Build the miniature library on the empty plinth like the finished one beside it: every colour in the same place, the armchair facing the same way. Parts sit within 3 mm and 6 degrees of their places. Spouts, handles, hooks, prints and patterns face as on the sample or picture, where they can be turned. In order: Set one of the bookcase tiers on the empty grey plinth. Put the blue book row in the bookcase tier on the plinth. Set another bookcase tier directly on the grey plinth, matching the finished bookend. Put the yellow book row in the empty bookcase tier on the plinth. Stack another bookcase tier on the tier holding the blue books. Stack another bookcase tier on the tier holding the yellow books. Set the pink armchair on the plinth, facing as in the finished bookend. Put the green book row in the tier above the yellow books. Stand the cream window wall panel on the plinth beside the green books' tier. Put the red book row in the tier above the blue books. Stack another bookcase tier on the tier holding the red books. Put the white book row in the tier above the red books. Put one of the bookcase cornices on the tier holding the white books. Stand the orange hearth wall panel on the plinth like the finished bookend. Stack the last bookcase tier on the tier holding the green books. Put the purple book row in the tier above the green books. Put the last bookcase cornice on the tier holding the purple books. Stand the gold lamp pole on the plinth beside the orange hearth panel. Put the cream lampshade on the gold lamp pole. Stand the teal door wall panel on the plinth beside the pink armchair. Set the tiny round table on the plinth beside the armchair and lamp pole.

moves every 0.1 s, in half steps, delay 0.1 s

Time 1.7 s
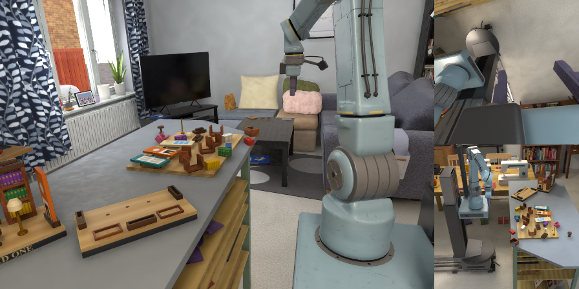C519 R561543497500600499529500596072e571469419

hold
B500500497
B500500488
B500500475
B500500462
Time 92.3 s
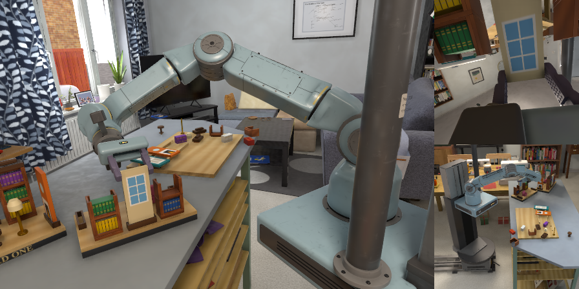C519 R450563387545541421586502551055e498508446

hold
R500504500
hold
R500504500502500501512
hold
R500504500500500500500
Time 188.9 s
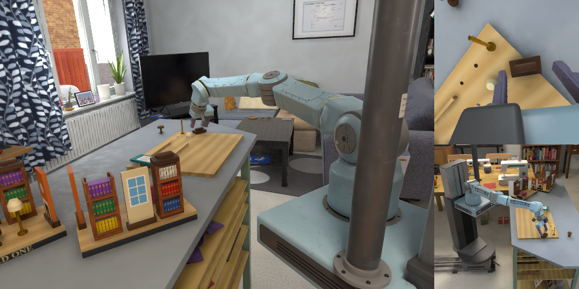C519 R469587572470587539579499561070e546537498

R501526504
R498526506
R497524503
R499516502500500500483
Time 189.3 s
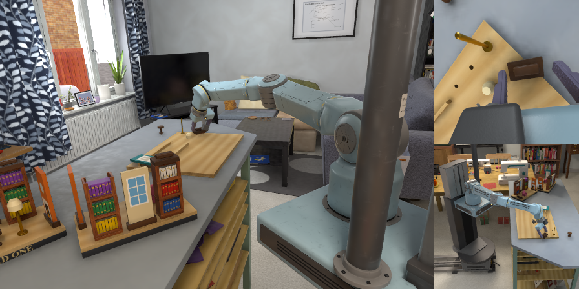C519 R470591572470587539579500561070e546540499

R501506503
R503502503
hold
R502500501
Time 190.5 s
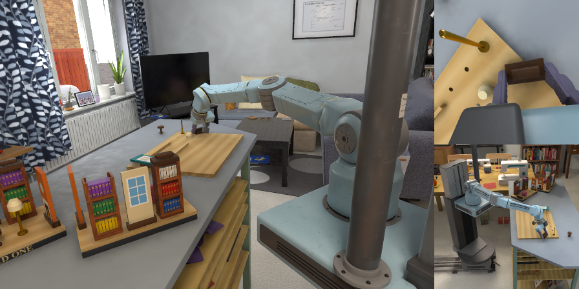C519 R470592573470587539579500561057e546541499

R493448470e518462502
R489452444e532452504
R485450422500502500500e537442501
R482454404
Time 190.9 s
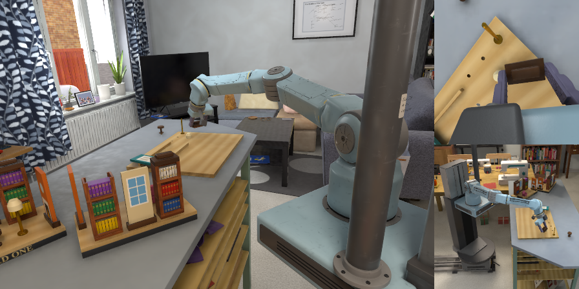C519 R468583565470587540580500561057e549533499

R478460397500502500500
R480464397
R478468397500502500500
R478468392e500450481
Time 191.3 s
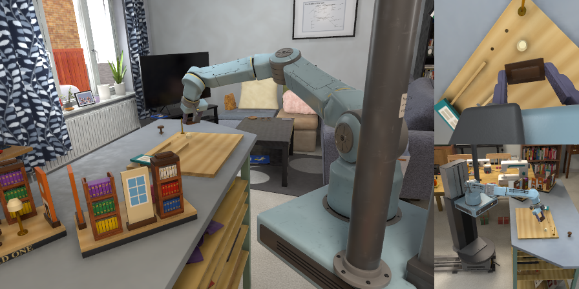C519 R463573540470586541581500559057e555516496

R478470392e492458481
R479472395498502499500e486456477
R477474394e479458474
R477476394500502500500e475462473
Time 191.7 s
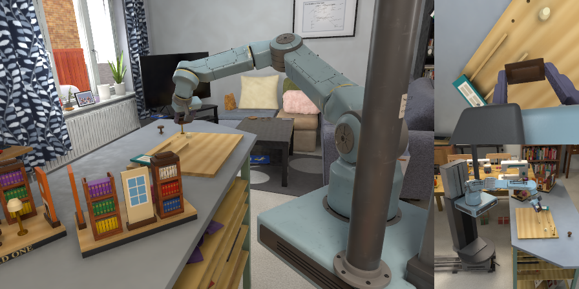C519 R459567519471586541582500558057e554509492

R477478394e471464472
R479478395500502500500e468466469
R478476390500502500500e465468466
R478478392e461470464
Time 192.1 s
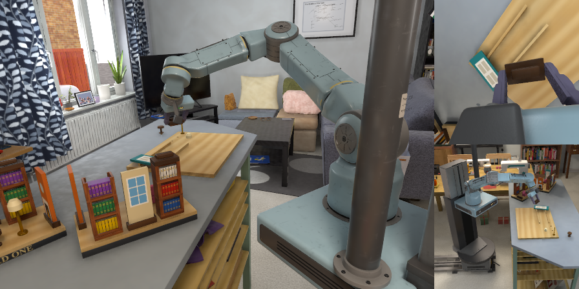C519 R454563496471586542583500556057e548501486

R478480392500502500500e456472461
R478482392e455474458
R478482390500502500500e451476455
R478480390e450478453
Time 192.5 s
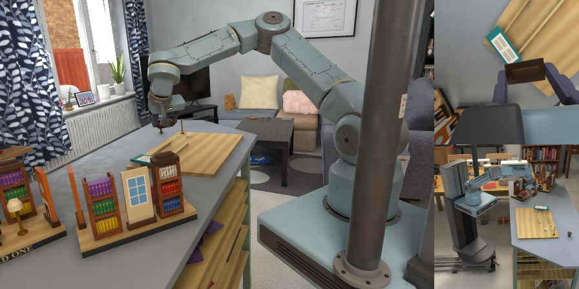C519 R449558469472586543584500555057e536493475

R479482395500502500500e451482451
R478484392e447486448
R476486390500502500500e445488443
R478486392e445490441
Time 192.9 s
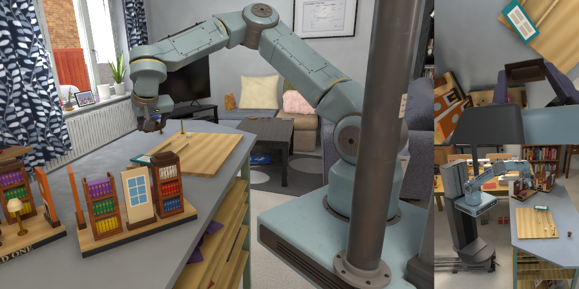C519 R444554446473586544584500554057e525489464

R478486390500502500500e445492436
R478488390e446496432
R480492393500502500500e449498429
R480492393e450502427
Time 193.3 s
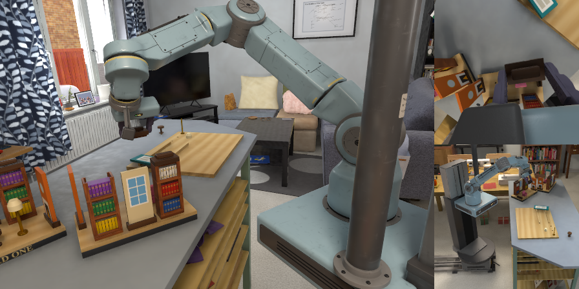C519 R439551422473586544585500552057e514488449

R478492390500502500500e449504423
R478496392e450508419
R480500393502502501500e453512418
R481506395e455518416
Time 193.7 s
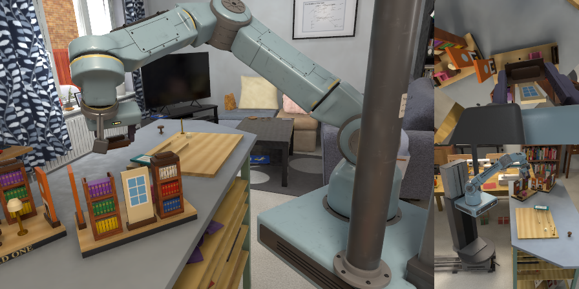C519 R434550398474585545586499551057e503490432

R482514412
R486522431500500500500
R492528460
R497528484
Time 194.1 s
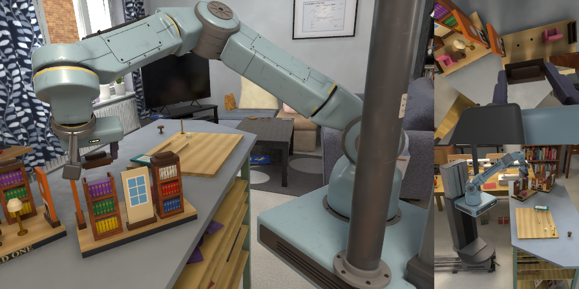C519 R432554383474585546586499550057e498493421

R498518499
R500506500
hold
hold
hold
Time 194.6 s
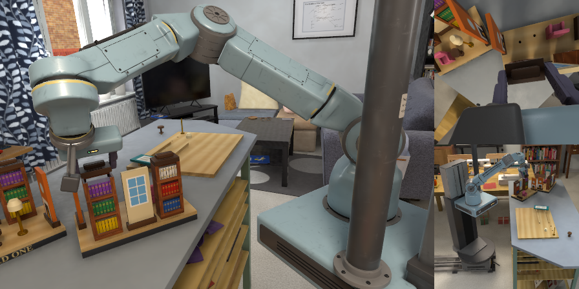C519 R431557383474585546586499551057e496495419

hold
hold
R502500501
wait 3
R500504500496500499500
R501506498492500498500
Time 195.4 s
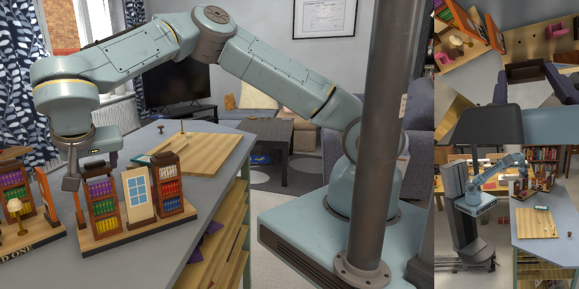C519 R432557383474585546586499551057e496495420

R501510498
R501510498
R500510500
R500510500
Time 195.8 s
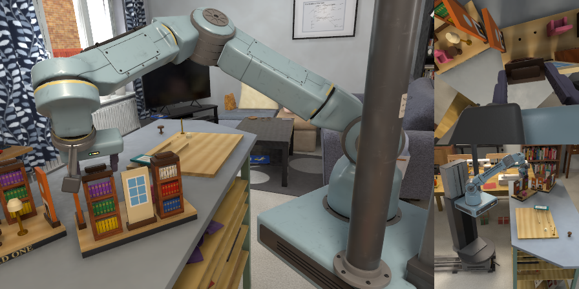C519 R432559382475587543586500550057e495497421

hold
hold
R500504500
hold
R500504500498500499510
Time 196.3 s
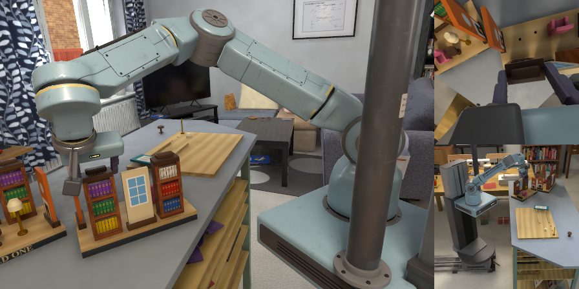C519 R432560383475587543586500551057e495497421

R500504500498500499507
hold
hold
hold
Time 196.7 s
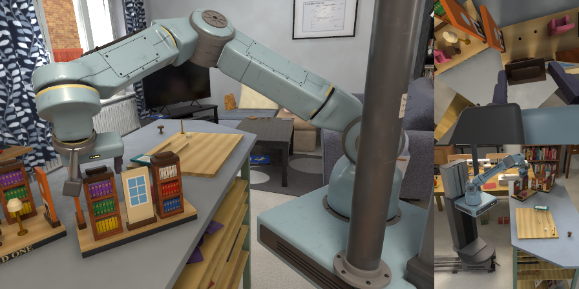C519 R432560383475587543586500551064e495497421

hold
R498498499
R497496497
R499482496
R501466496e508486496
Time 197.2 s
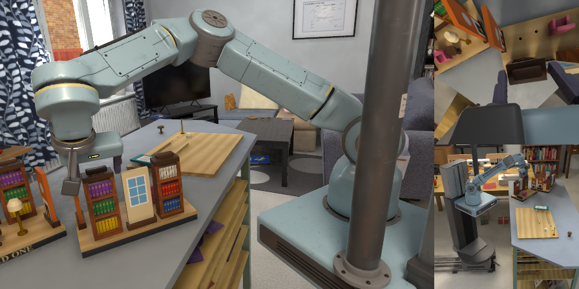C519 R431560382475587543586500551064e495497421

R505456504502500501500e514480502
R507460519503500503460
R508468549508498507460
R509478576513498512460
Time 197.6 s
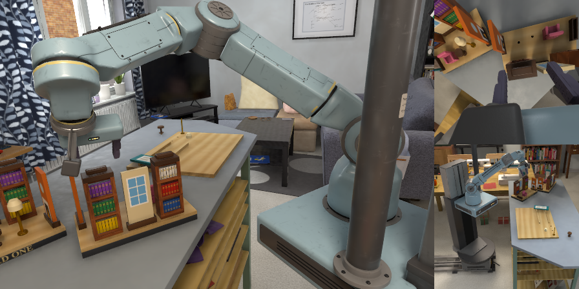C519 R432551385473586544586500551057e498493421

R509488595516496516468
R510494606518496516500e541478563
R510496608519496514500e541482561
R509500610519496514500e544482558
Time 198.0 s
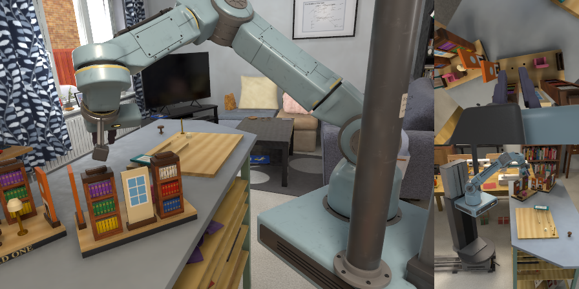C519 R435549409462575554584504554019e509486436

R511500611518496516500e545484556
R511504611519496514500e543490556
R510504608517496512500
R512504609515496511500
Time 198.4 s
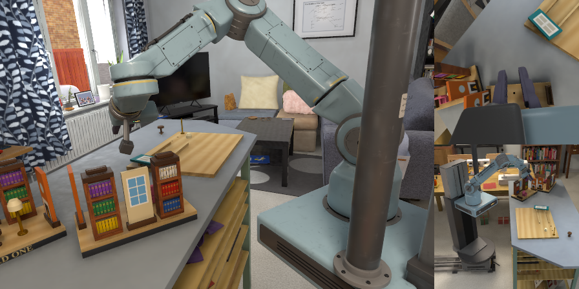C519 R437549430453564561582505557019e516484445

R512506607513496511500
R512508607512498510500
R512508609510498509500e541510555
R512508607510496507500e541514555
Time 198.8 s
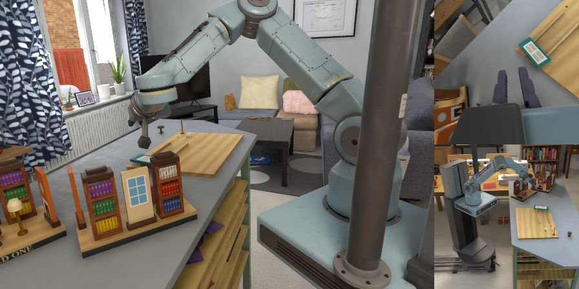C519 R439550454447554566580506560019e525483456

R513510609509498505500
R513510605507498504500
R514512607505498504500
R514512607504498501500
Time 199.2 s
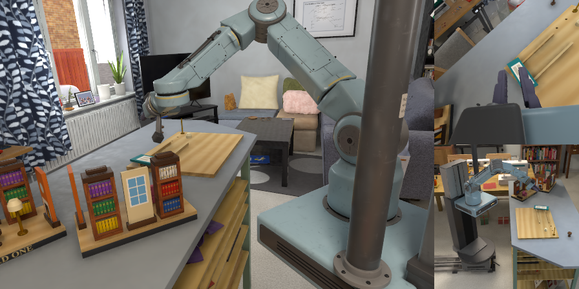C519 R442553477444548568579505562019e534486468

R514512607503496499500
R514514607
R514514607501498498500
R515514605499498496500
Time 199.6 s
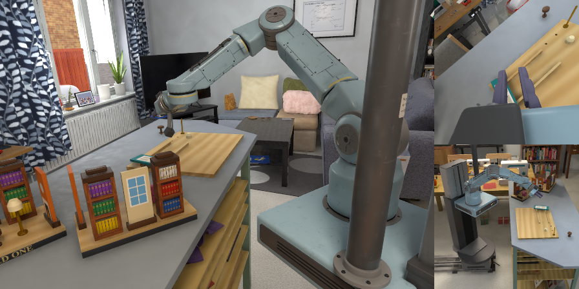C519 R446556503443547567577503564019e545493480

R515516605495498494500e535536541
R515516604495498494500
R515516604494498494500
R517518606492496491500
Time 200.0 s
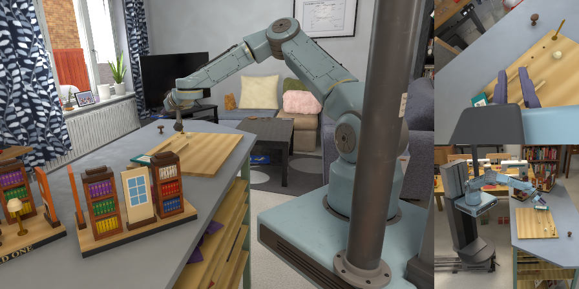C519 R449559523444551565576502565019e551499486

R517518606492496491500
R515520604493498489500
R514518601491498489500
R514520595490498491500e490550520
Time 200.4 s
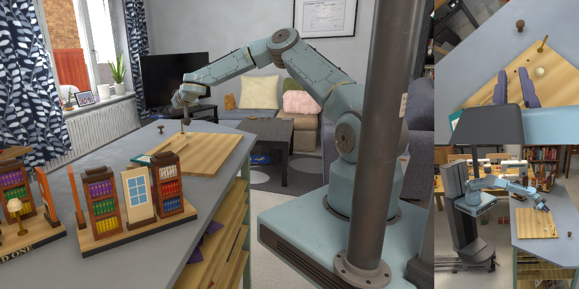C519 R452563546447560560575500566019e552506491

R515520591490498491500e486562523
R513522590491498489500e475572519
R510524581491498489500
R509530572492498491500
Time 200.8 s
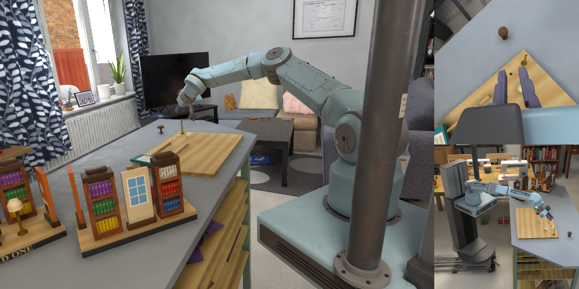C519 R455568566451568554574500567019e549519495

R506532554495498494500
R500532532
R498520512
R499508504
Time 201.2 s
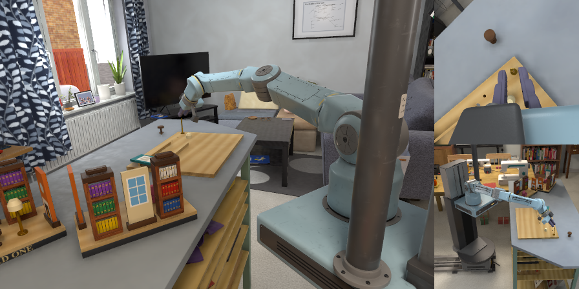C519 R456575576452572551573500568019e540532495

hold
hold
R500500500
R499506502
R498516506
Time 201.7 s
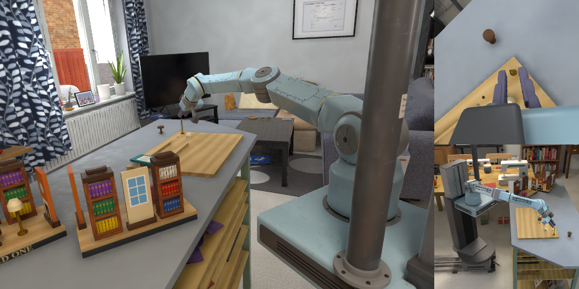C519 R456575577452571552573500568019e540533495

R495526509
R495532509
R496532507
R496526505
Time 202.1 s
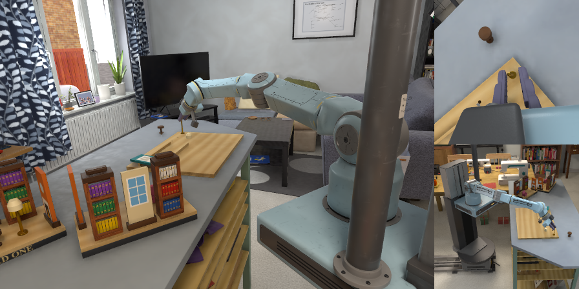C519 R455582578452571551573500568019e537539495

R497516503500498500487
R501506503
R505500504
hold
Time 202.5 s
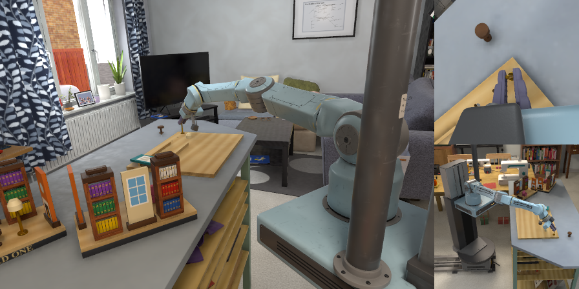C519 R455584579452571551572500569006e536541495

hold
R500500500
R500500500500502500497
hold
hold
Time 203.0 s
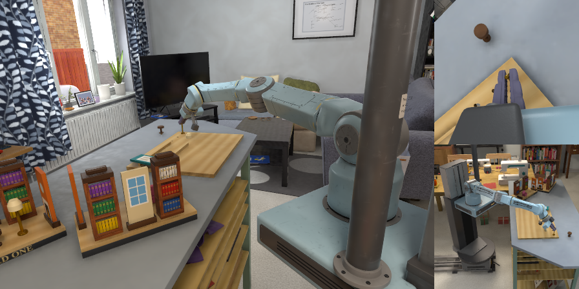C519 R455584579452571551573500568005e536541495

hold
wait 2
R501482498
R498466493501498498500
R496460473501492496500
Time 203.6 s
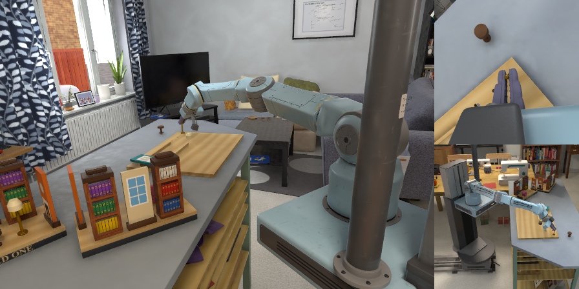C519 R455582579452571551573500568005e536540495

R491468451502486492500
R490474427502478488500e542446507
R484480405503470484500
R485486396505466485500
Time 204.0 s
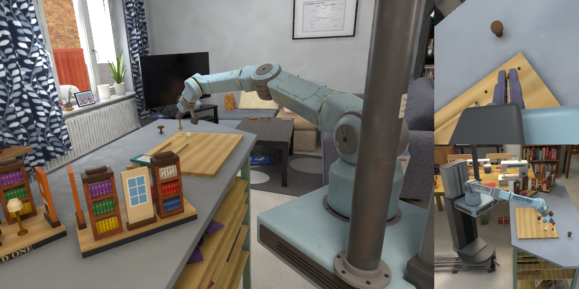C519 R453575566451574546563494577005e544526496

R483488394503466484500
R484490392503466484500
R482492391502466486500
R483494390502464486500e509466490
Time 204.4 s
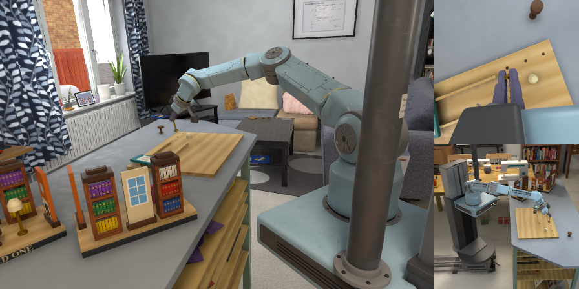C519 R450572547450578538544486589005e548517494

R485494395502464486500e505474491
R486496393502464488500e501476490
R484496392499464489500
R483496394499464489500
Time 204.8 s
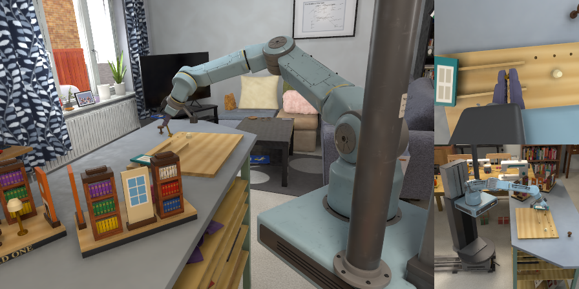C519 R446571523449582526517480597005e549510492

R485496395499464489500
R485496395497464491500
R487496397497464491500e485498493
R489500398496464492500
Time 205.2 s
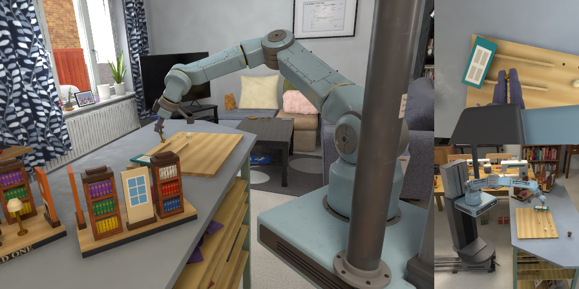C519 R443570497451587509486481597005e546506488

R487498397494462494500
R487498401494464494500
R488498400494464494500
R488498400491464495500e472520497
